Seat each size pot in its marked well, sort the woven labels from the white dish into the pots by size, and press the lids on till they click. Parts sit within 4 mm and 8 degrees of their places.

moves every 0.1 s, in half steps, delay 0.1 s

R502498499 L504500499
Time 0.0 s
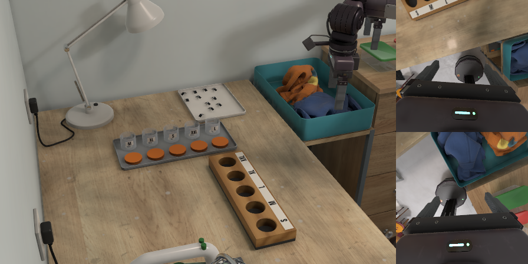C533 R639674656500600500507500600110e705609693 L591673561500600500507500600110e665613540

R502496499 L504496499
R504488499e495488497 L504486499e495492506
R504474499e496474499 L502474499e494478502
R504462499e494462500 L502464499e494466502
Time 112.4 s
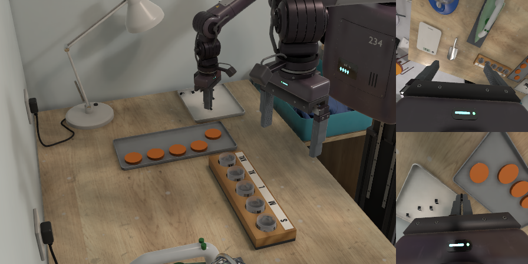C533 R507726638500600500456500410004e563620671 L541630444500600500440500580110e611570476

R528500397e452520488
R528498397e445526484
R526498397
R526498397
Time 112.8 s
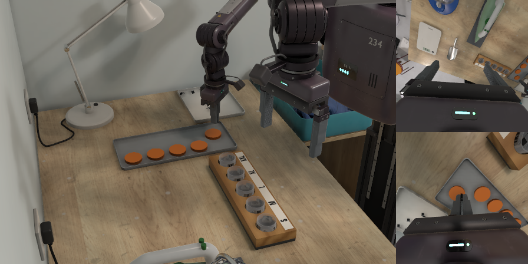C533 R513726616500600500456500410004e554623669 L541630444500600500440500580110e611570476

R526498395
R526498395
R526498395
R526498397
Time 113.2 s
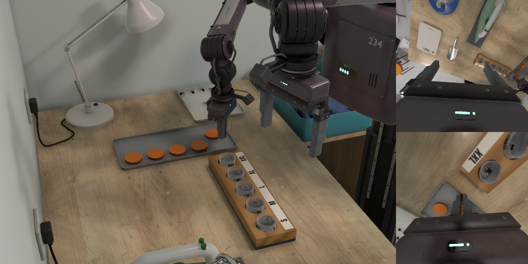C533 R518726593500600500456500410004e537628660 L541630444500600500440500580110e611570476

R526498397e411524411
R526500397
R524498398
R523500415
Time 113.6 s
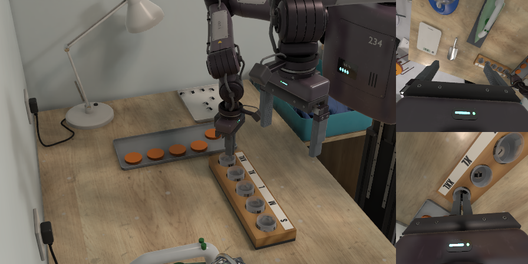C533 R523726570501600500456500410004e518634642 L541630444500600500440500580110e611569476

R519502433e461506424
R514504458e475496447
R507504477e486496469
Re494496487
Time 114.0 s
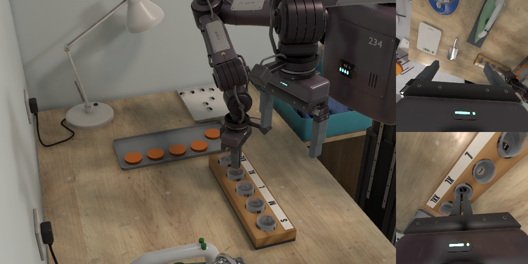C533 R526727557501600500456500410004e509636625 L541630444500600500440500580110e611569476

hold
hold
hold
R502512499
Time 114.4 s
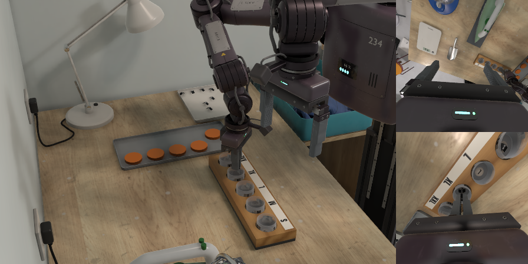C533 R526728557501600500456500410004e508635624 L541630444500600500440500580110e611569476

R502526499
R503532501
R503530501
R504522501
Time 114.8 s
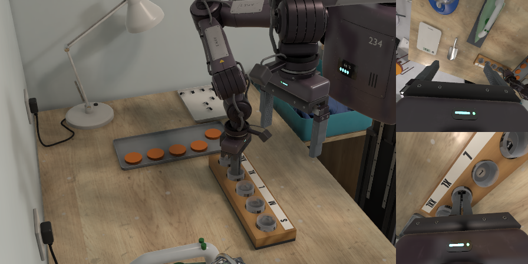C533 R526733557501600500456500410004e508637623 L541630444500600500440500580110e611569476

R502514499500500500510
hold
hold
hold
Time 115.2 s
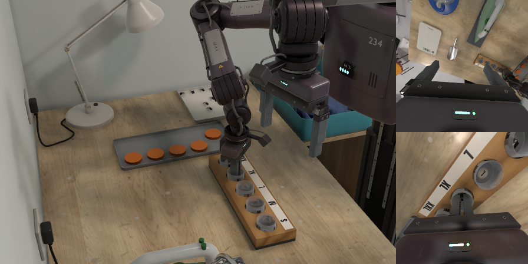C533 R526736557501600500456500410013e508639622 L541630444500600500440500580110e611569476

hold
hold
R502478499
R503458501501500502500
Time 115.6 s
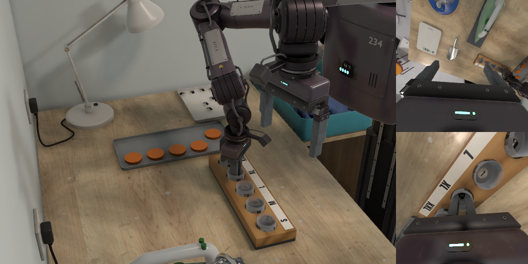C533 R526736557501600500456500410014e508639622 L541630444500600500440500580110e611569476

R502452506
R500458515
R496472541
R493486569500500500505
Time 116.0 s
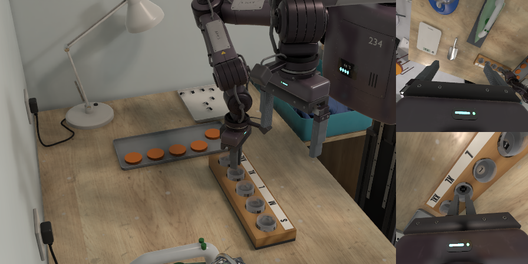C533 R526726559500600500456500410014e509635625 L541630444500600500440500580110e611569476

R487494592
R484498603500502500500
R486500607
R486500607
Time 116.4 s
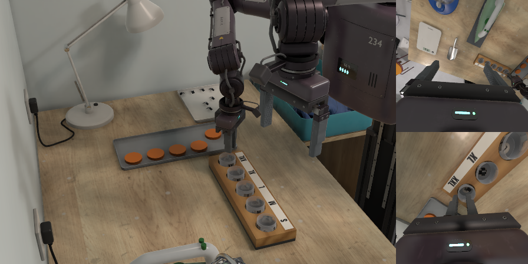C533 R522725580500600500455500411019e521632646 L541630444500600500440500580110e611569476

R486498603
R486498603e598482565
R485498605500502500500e597486553
R485498605e592486540
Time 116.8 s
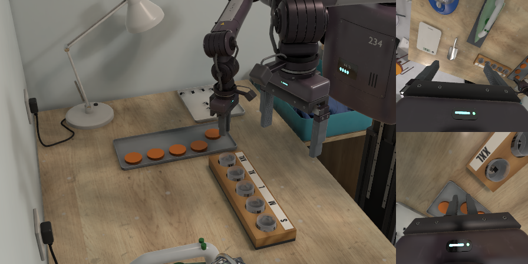C533 R519725603500600500455500411019e542627664 L541630444500600500440500580110e611570476

R484500608e580484527
R485500605e569488518
R484498603501502502500
R485498605
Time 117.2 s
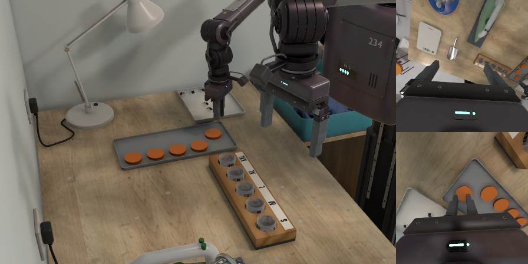C533 R515725626500600499454500411019e562624671 L541630444500600500440500580110e610570476

R485498605e535488504
R485498605e526494502
R486498603e515494500
R486502601502502499500e506494500
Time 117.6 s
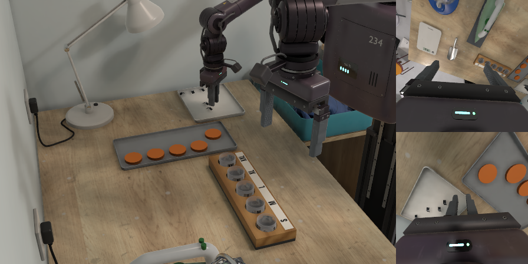C533 R511725650500600499454499411019e572621672 L541630444500600500440500580110e611569475

R487516590e494498500
R491532570e485506500
R496544539
R500550513501502502500
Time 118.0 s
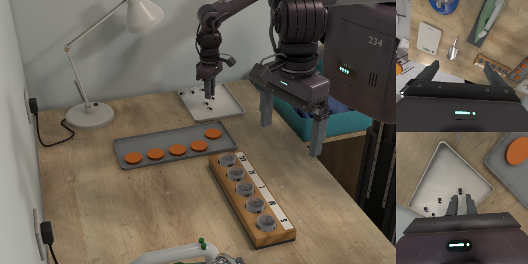C533 R508731667500600500453500412019e571621672 L541630444500600500440500580110e611570476

R503540501
R502522499
R504508499500500500500
hold
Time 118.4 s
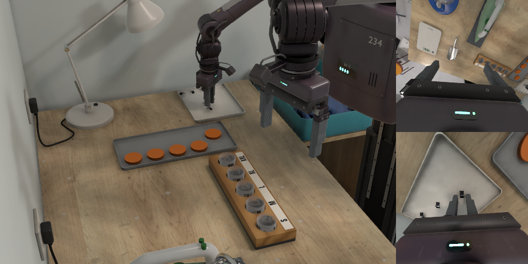C533 R508738668500600500452500412019e567623672 L541630444500600500440500580110e611570476

hold
R502498499
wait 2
R502508499
R502518499
R502520499
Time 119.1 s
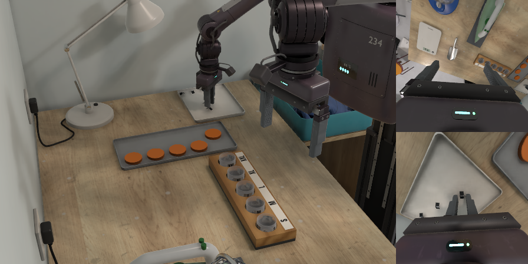C533 R508739668500600500452500412019e567623672 L541630444500600500440500580110e611570476

R502514499
R502506499
hold
hold
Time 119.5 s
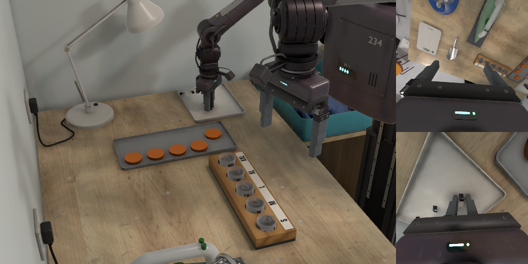C533 R508743668500600500452500412019e564624672 L541630444500600500440500580110e611570476

R503498501500500500481
hold
hold
hold
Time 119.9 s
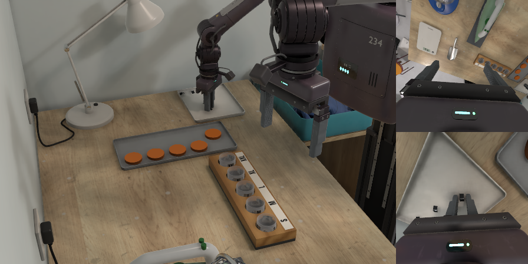C533 R508743668500600500452500412019e564624672 L541630444500600500440500580110e611570476

hold
hold
hold
hold
R504476499
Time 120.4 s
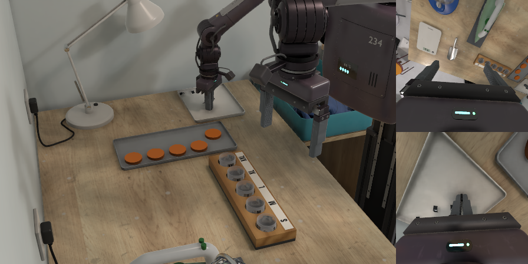C533 R508743668500600500452500412004e564624672 L541630444500600500440500580110e611570476

R504452499e526492504
R504434492
R504428480
R509446449
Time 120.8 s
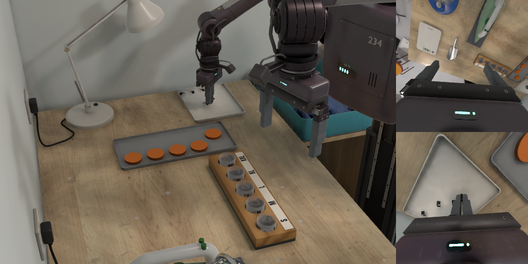C533 R508734667500600500452500412004e570622672 L541630444500600500440500580110e611570476

R512470419e504502501
R514488399e492510501
R514496393e477510499
R518498390e468514498
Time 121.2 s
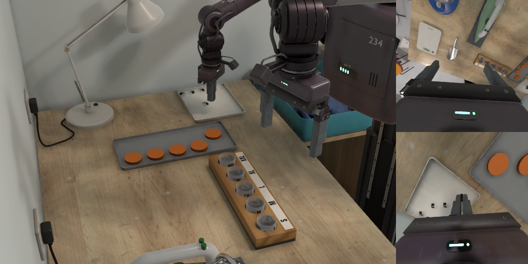C533 R510726652500600500452500412004e572621672 L541630444500600500440500580110e611570476

R517498388
R518498390
R518498390
R518500391
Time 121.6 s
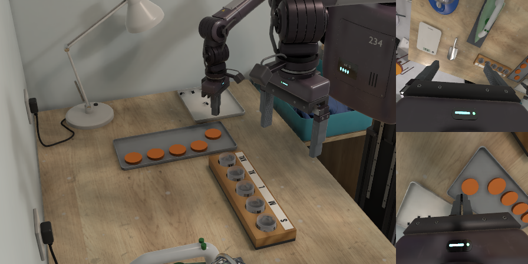C533 R513726627500600500452500412004e563624671 L541630444500600500440500580110e611570476

R518500391
R518498390
R518498390
R516498392
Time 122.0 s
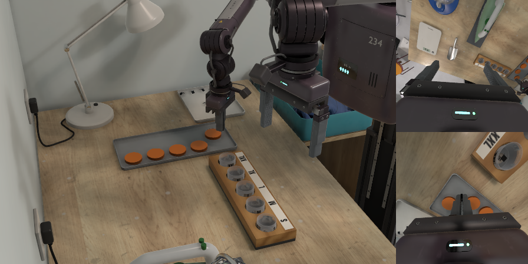C533 R516726603500600500452500412004e544627665 L541630444500600500440500580110e611570476

R517498394
R515500407
R512502425e433510429
R510502451
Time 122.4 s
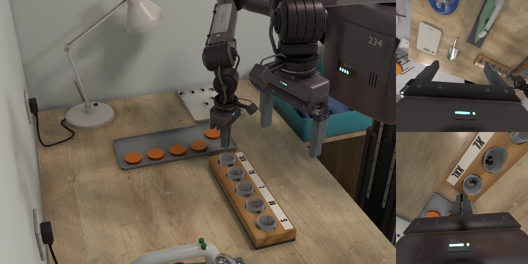C533 R519726581500600500452500412004e524632649 L541630444500600500440500580110e611570476

R505504475
R504504492
hold
hold
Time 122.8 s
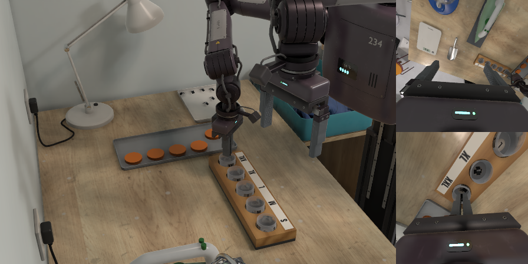C533 R520728574500600500452500412004e518632642 L541630444500600500440500580110e611569476

hold
R502512499
R503526501501500502500
R504532501
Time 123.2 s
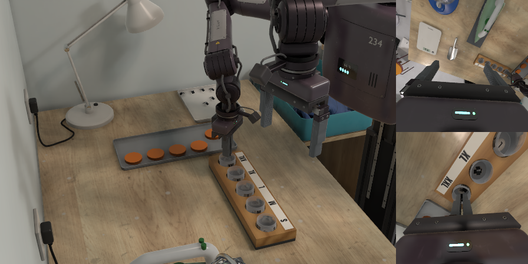C533 R520729574500600500452500412004e518633642 L541630444500600500440500580110e611570476

R504530501
R502522499
R502512499500500500510
R503504501
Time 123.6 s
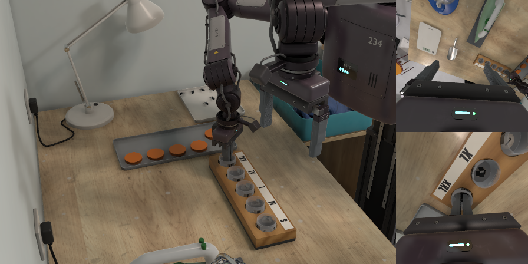C533 R520735574500600500452500412004e517635640 L541630444500600500440500580110e611570476

hold
hold
hold
hold
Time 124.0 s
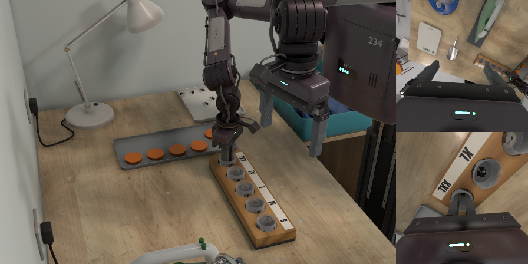C533 R520736574500600500452500412014e517635640 L541630444500600500440500580110e611569476

hold
hold
R502478499
R503456501
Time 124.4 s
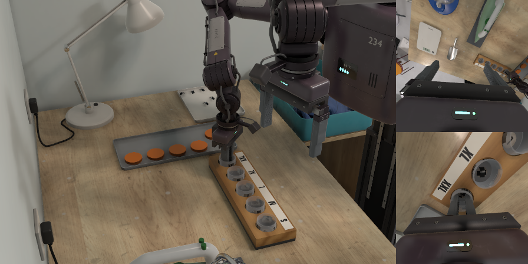C533 R520736574500600500452500412014e517635640 L541630444500600500440500580110e611569476

R502452506
R501458516
R495472545
R491486576500502500505
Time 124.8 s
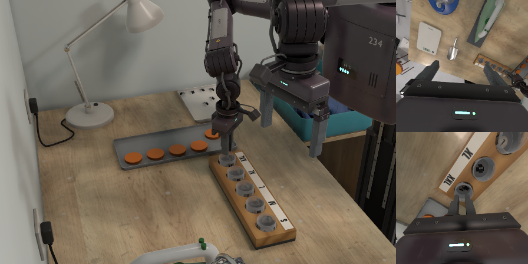C533 R520726577500600500452500412014e519632644 L541630444500600500440500580110e611569476

R488496596
R487498605
R486498607e596486564
R486498607500502500500e594490552
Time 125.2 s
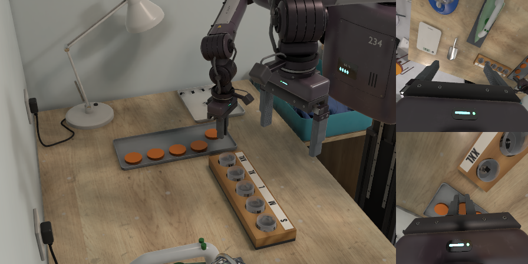C533 R517725598500600500451500413018e537629661 L541630444500600500440500580110e611569476

R486500607e585492538
R484500608
R486498609
R486498609502502499500
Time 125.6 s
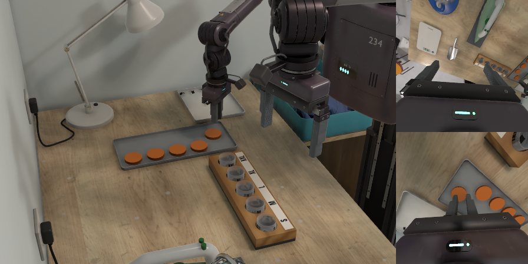C533 R513725622500600499450500413019e558626670 L541630444500600500440500580110e611570476

R486498607e545488509
R486498607501502502500e542496506
R486498607e530494503
R486498607500502500500e515492502
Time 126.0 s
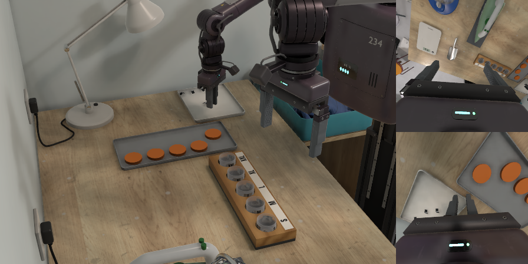C533 R509725646500600500449500414019e569623672 L541630444500600500440500580110e611570476

R486498607e504492501
R487502605e491496499
R488514594503502501500e485500498
R490528574e479508498
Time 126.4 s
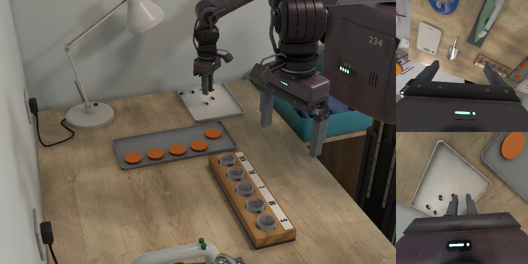C533 R506726669500600499448500414019e571621672 L541630444500600500440500580110e611570476

R495544544
R498552515
R501542504
R502524499
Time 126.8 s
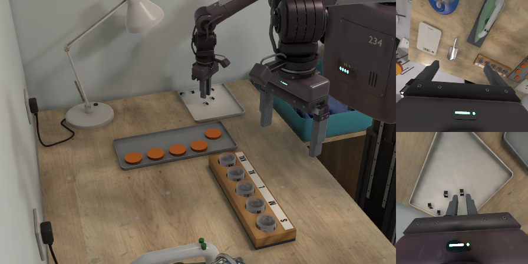C533 R504736678500600500448500415019e566624672 L541630444500600500440500580110e611570476

R503508497500502500500
R504500499
hold
hold
hold
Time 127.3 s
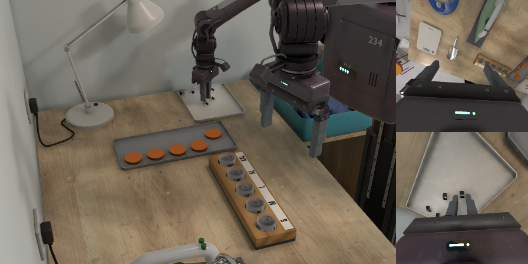C533 R505738678500600500447500415019e565625672 L541630444500600500440500580110e611570475

R502508499
R502518499
R504520501
R502514499
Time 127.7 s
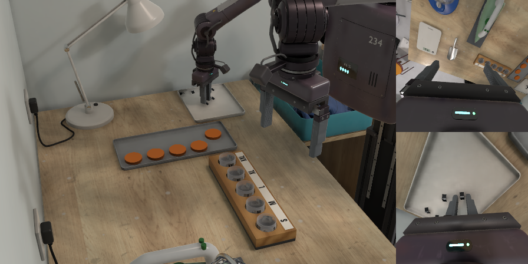C533 R504741678500600500447500415019e563625671 L541630444500600500440500580110e611570476

R504506499
R502500499
hold
R502498499501500502481
hold
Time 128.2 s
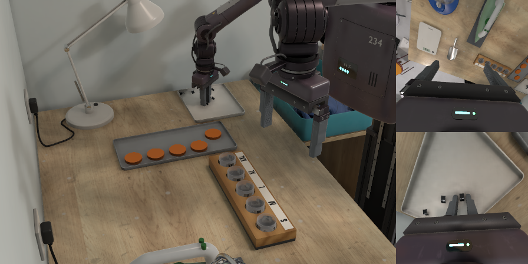C533 R504743678500600500447500415019e562626671 L541630444500600500440500580110e611570475

R504498501500500500500
hold
hold
hold
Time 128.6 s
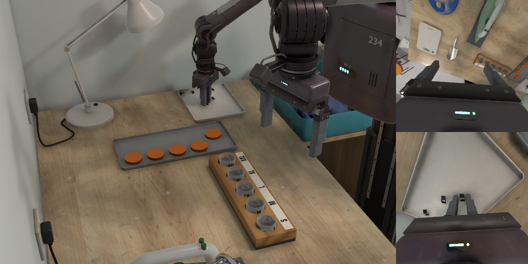C533 R505743678500600500447500415012e563626671 L541630444500600500440500580110e611570476

hold
hold
R502478499
R502454499e520490504
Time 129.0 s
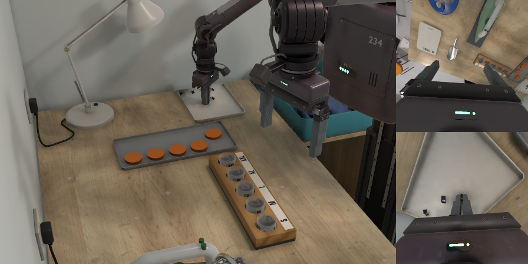C533 R505742678500600500447500415004e563626671 L541630444500600500440500580110e611570476

R502436493e524488503
R505430484e526486502
R507444456e524490503
R508466424
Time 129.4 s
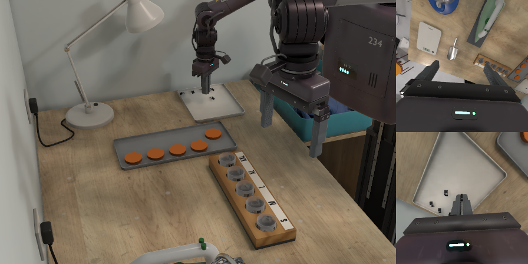C533 R505729675500600500447500415004e569622672 L541630444500600500440500580110e611570476

R508486405
R511496396
R510498392e483512499
R511498394e474516498
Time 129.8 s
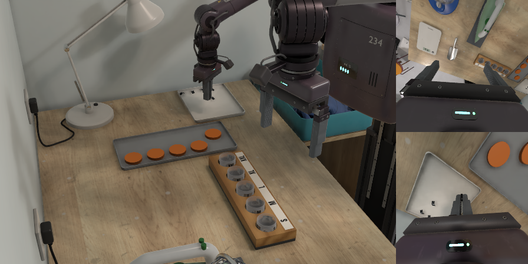C533 R506726654500600501447500415004e570622672 L541630444500600500440500580110e611570475

R511498394e463514495
R511498394e449512491
R511498394e441514487
R511498394e434516483
